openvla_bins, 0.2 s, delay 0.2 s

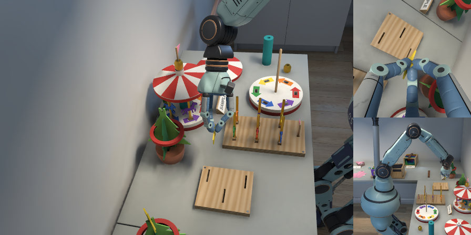R 100 25 880, -3 98 19, -97 -8 25, 1, tips 0 -10 147, 6 4 147, -7 5 145. Base. Camera 832, -12 -70 -71

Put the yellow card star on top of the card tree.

100 102 131 128 128 128 0 128 129 127 128 128 128 127 127 128 128 128 128
